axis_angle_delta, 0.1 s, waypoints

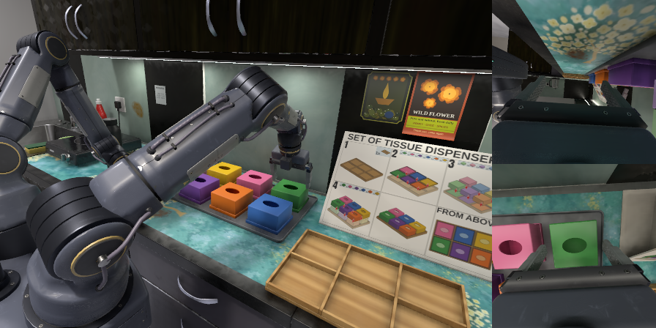R 698 -244 89, 30 1 -95, 5 -100 0, 110. L 383 105 72, 1 -88 -47, 100 2 0, 110. Base. Camera -81 -565 462, 78 51 -36, 55 -83 3

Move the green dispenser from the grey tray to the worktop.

right position: 0.0 -0.1 -1.6; rotation: 0.13 0.99 -0.07 0.8
left position: 0.0 0.0 0.0
base: 0.0 0.0 0.0
